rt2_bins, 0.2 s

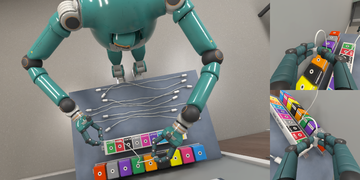R 615 -228 139, 82 52 -23, 54 -59 59, 7, tips 0 -10 145, 12 13 146, -12 14 147. L 726 23 236, 62 -72 -32, -78 -52 -35, 7, tips 0 13 144, 12 -9 146, -12 -12 146. Base. Camera 618 -48 992, -26 5 -97, 18 98 0

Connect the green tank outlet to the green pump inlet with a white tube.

0 134 132 120 156 133 133 255 128 128 128 128 128 128 128 128 128 137 106 128 107 120 134 255 128 128 128 128 128 128 128 128 128 128 128 128
